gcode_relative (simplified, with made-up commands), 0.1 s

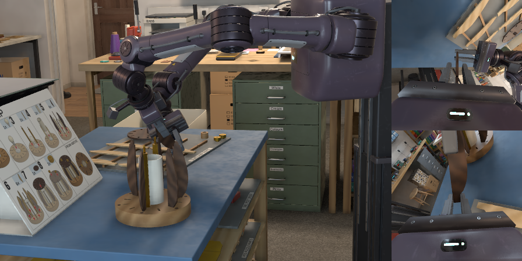R 470 -101 80, -16 87 -47, 89 -8 -45, 17. L 512 -47 155, -42 -50 -76, 16 -86 48, 26. Base. Camera 668 1697 574, -14 -96 -24, -99 15 -4

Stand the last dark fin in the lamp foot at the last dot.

T1 G91 G1 X0.0 Y0.0 Z0.0 A0.0 B0.0 C0.0 S0.0
T2 G91 G1 X-0.6 Y-0.3 Z-0.5 A0.0 B0.0 C0.0 S0.1
